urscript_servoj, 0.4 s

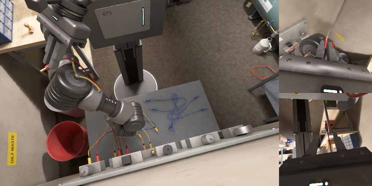R joints 105 -4 -138 83 -74 61 138, 410 -147 301, -68 -25 -69, 34 -94 0, 45. L joints 142 -4 -80 94 -58 8 155, 399 -212 740, 45 -65 -61, -82 -58 0, 10. Torso joints 915. Base. Camera 649 -33 1078, -33 4 -94, 22 97 -4
servoj([1.8381, -0.0782, -2.4080, 1.4517, -1.2873, 1.0671, 2.4013]) # right
rq_move(152) # right
servoj([2.4840, -0.0646, -1.3893, 1.6334, -1.0123, 0.1342, 2.7121]) # left
rq_move(231) # left
set_torso([0.915])
set_base([0.000, 0.000, 0.0000])

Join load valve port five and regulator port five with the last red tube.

servoj([1.7266, 0.0366, -2.3233, 1.5972, -1.2398, 0.8670, 2.5558]) # right
servoj([2.4845, -0.0624, -1.3883, 1.6365, -1.0130, 0.1342, 2.7134]) # left
rq_move(255) # left
